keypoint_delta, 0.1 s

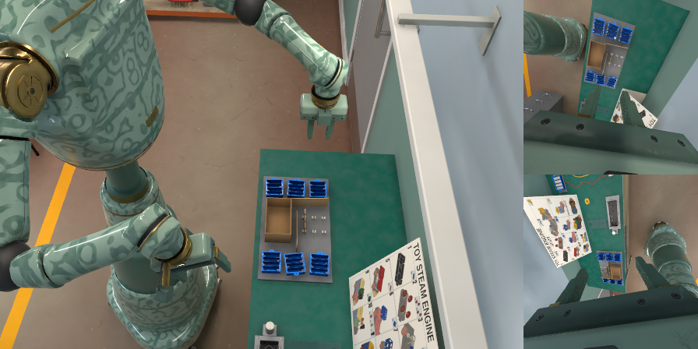R -106 917 462, 32 94 13, -94 33 -7, 85. L 159 974 884, -1 100 0, 100 1 -1, 36. Base. Camera 2234, 1 79 61, 100 -1 0

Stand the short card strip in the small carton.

R499525500500499500500499500 L500525500 B500500500
